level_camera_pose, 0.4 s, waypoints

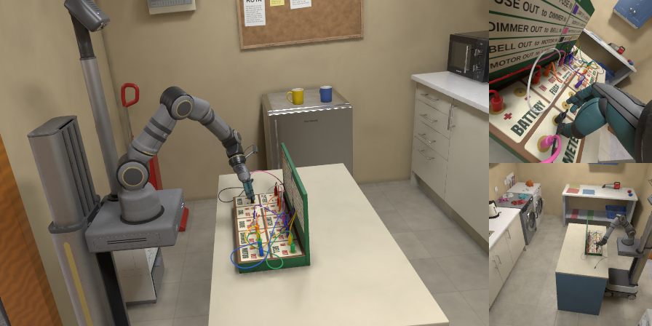R -39 678 1392, 20 98 2, 6 0 -100, 36, tips 10 18 104, 18 72 108, 3 61 105. Base. Camera 756, -3 37 93, 100 9 0
R490669598520598502506500400036t500500500i500500500m500500500 B500500500

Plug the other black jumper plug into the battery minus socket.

R490667598520598502506500400024t503501500i494502497m502476457
